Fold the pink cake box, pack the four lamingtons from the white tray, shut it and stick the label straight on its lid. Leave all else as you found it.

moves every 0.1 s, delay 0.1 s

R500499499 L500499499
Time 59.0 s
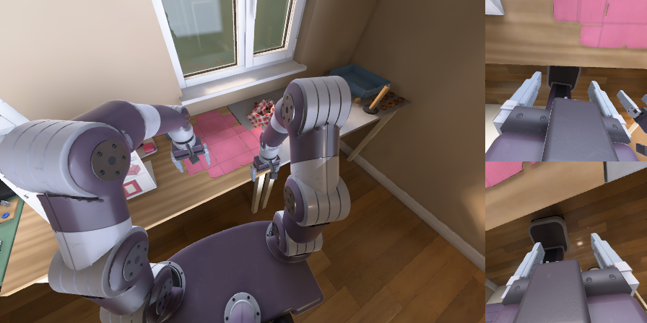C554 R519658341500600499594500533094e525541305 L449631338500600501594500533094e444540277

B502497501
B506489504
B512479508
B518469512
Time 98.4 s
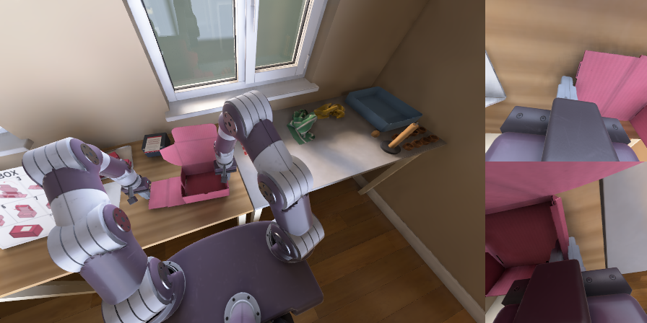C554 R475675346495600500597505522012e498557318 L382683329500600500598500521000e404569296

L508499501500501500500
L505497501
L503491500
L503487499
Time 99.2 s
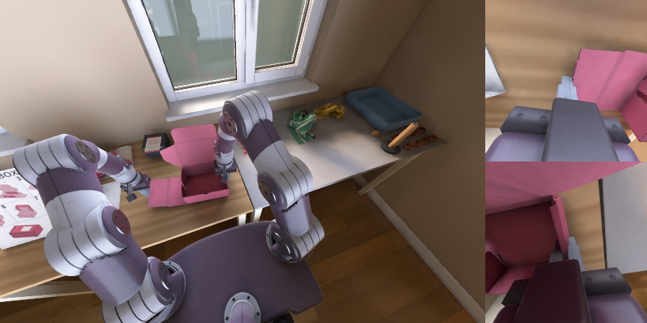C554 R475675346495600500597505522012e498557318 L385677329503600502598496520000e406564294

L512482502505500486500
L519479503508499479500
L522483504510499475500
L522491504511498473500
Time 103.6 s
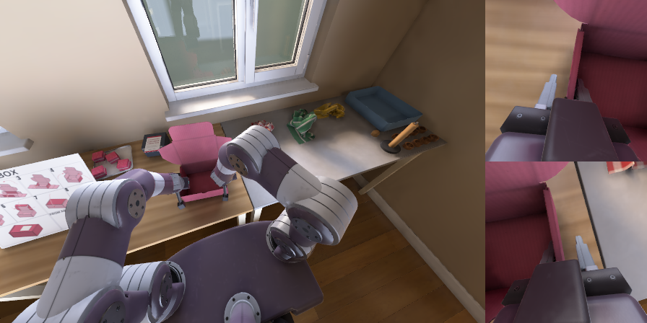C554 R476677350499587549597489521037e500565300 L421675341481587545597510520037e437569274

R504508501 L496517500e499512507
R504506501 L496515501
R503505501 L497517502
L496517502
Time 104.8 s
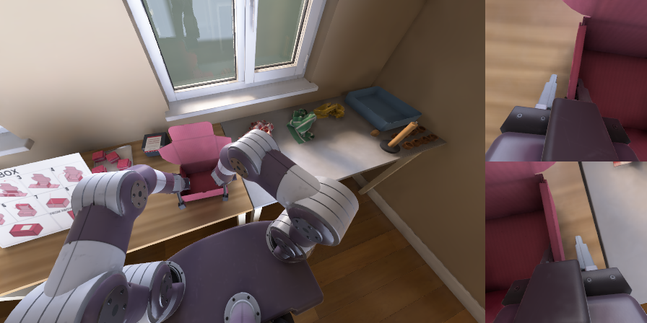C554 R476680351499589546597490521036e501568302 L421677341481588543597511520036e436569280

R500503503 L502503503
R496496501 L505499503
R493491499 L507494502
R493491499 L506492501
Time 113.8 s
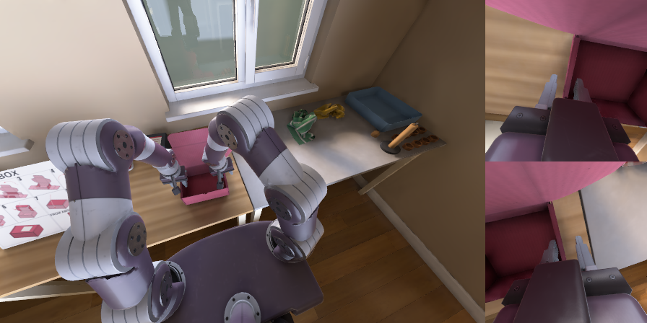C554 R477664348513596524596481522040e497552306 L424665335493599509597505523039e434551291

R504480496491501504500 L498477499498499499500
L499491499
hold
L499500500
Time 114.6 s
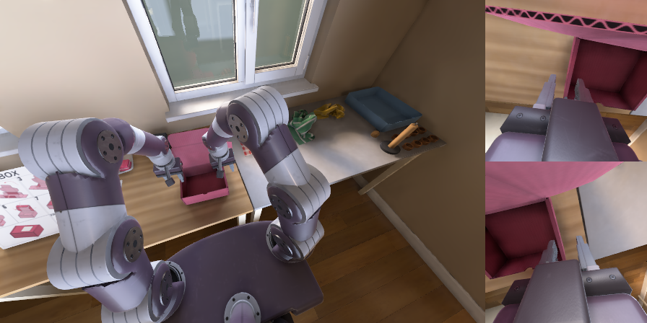C554 R478656346510599510596488523040e502547306 L423655335495600504597504524039e434547287

R549499520497486502500 L455498479505471503500
R550500520497485502500 L454498479505469503507
R549500520496485502500 L455498478505469503500
R550499521496485502500 L454497478505469503507
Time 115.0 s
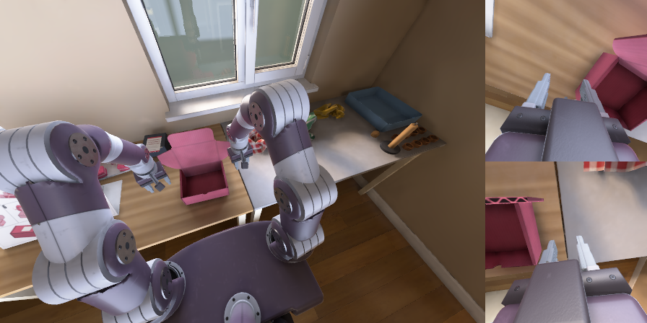C554 R496656355504600506590494543040e513546310 L405655328490599508580503560060e426545281

R550499521497485501500 L453497478504469503500
R547499519497486501500 L456498479504472504500
R530499511498491500500 L473499486502482503500
hold
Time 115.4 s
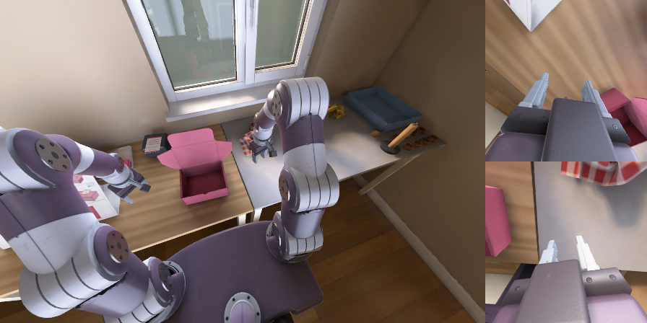C554 R517656364500600500579500561040e524548317 L385654319483598509547500588067e419545276

R502500500 L498499498
hold
hold
B500506494
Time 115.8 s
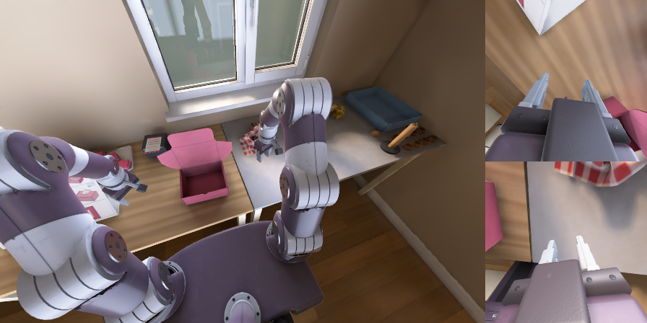C554 R519656365500600500577500564040e525548318 L383654318481598508541500591067e418545276

B501516483
B503527471
B505537461
B506546451
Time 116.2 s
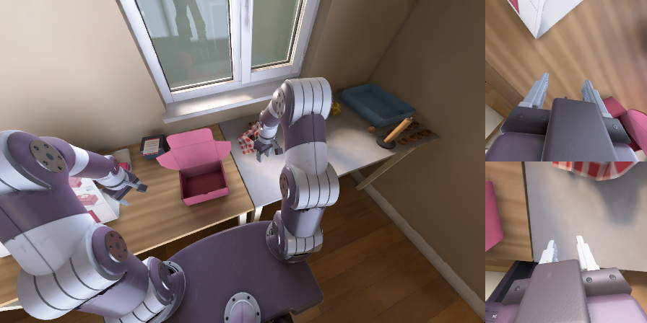C554 R518657365500600500577500564040e523548317 L382654317481598508541500591067e417545276

B508553442
B509559435
B509563432
B510566429
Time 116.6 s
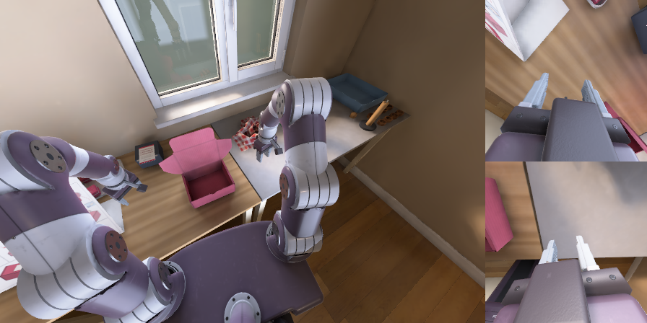C554 R519656365500600500577500564040e525548318 L383654318481598508541500591067e418545276

B510566429
B509563432
B509559436
B508553442
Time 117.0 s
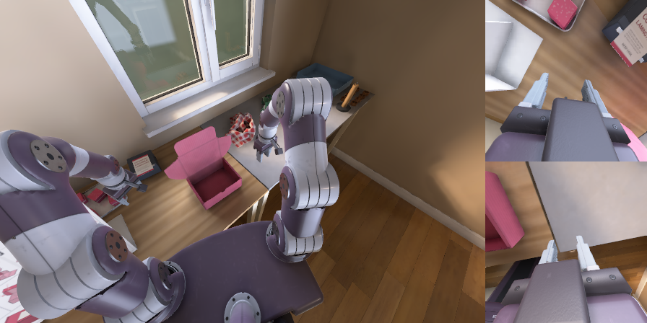C554 R520656365500600500577500564040e526548318 L383654318481598508541500591067e419545276

B506545451
B505536461
B503527471
B501515484
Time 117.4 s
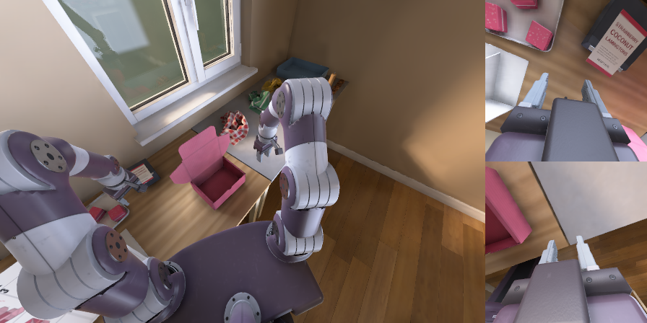C554 R520656365500600500577500564040e526548318 L383654318481598508541500591067e419545276

hold
hold
hold
hold
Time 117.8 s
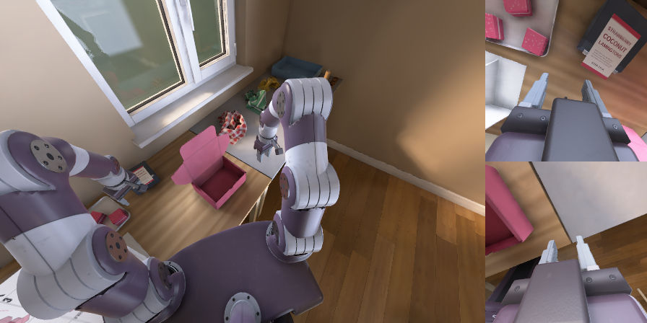C554 R520656365500600500577500564040e525548318 L383654318481598508541500591067e418545276

hold
L489501493500486500500
L480502488500471500500
L477503486500465500500
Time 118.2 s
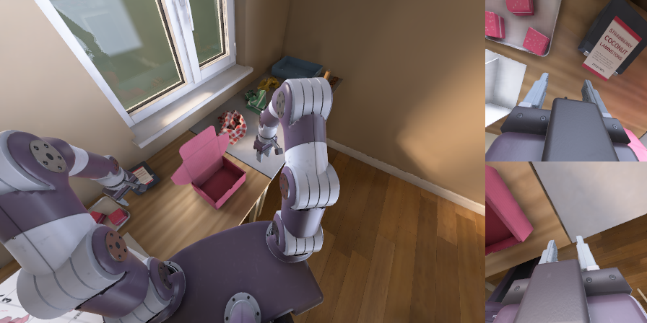C554 R519656365500600500577500564040e525548318 L381654317481598507534500594067e417545276

L476503485500464501500
L476503485500464501500
L477503485500463501500
L477503485499463501500
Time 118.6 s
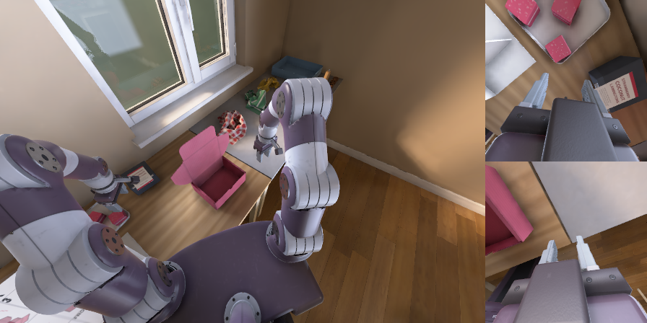C554 R519656365500600500577500564040e525548318 L371656311480598496482500598067e412548277

L478502486499464501500
L478502486500465501500
L480503487500468501500
L487502491500480501500
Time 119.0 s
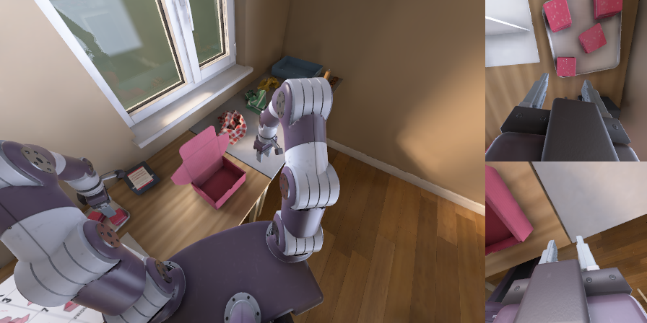C554 R519656365500600500577500564040e525548317 L361658305485598486433500574067e404553278

hold
hold
hold
hold
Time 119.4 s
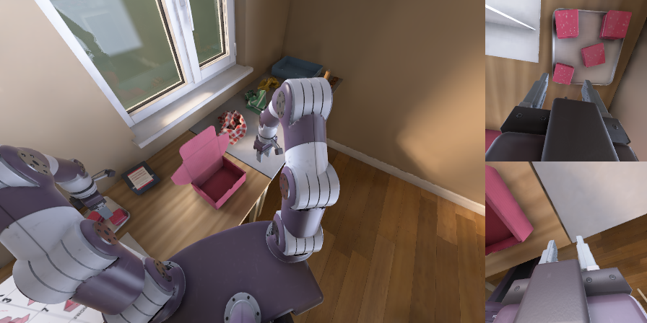C554 R519656365500600500577500564040e525548318 L357658303487598484421500561067e402555278

hold
L501518498500498500500
L502536497500496500500
L502544498
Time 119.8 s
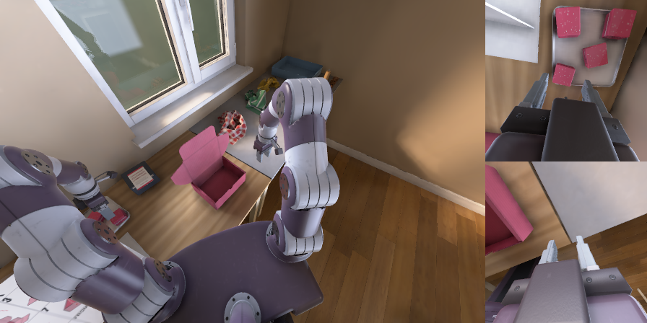C554 R519656365500600500577500564040e525548318 L358664303488598483420500559067e400556279

L501541499500499500497
L501528499500500500496
L501514498
L501505499501500501497
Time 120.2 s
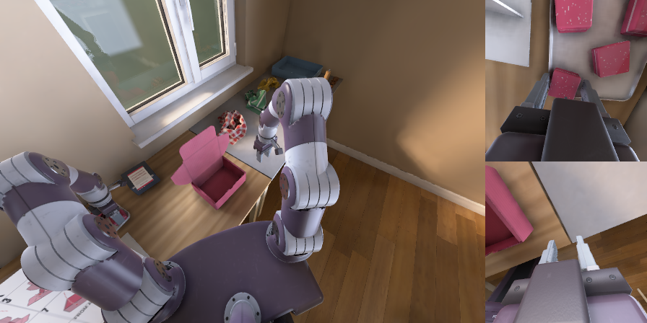C554 R519656365500600500577500564040e525548317 L358679302489598482419501558063e395566284

hold
hold
L501499499500500500497
hold
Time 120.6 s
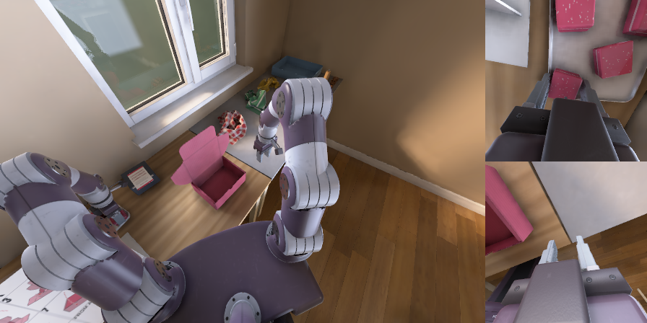C554 R519656365500600500577500564040e525548318 L358679302488598483418500558057e395567284

L501499499500500500497
hold
L500499500500500500497
hold
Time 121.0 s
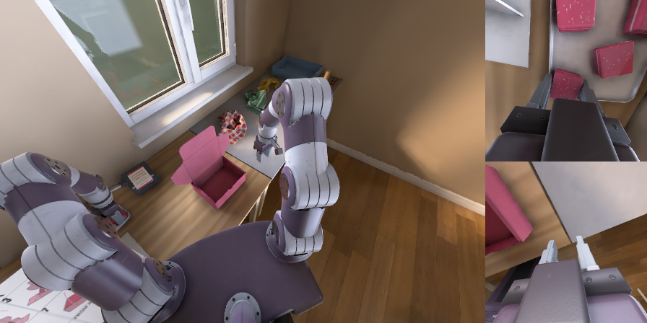C554 R519656365500600500577500564040e525548318 L358679302488598483418500558052e395567284

L500499499500500500497
L501499499
L501499499500500500497
hold
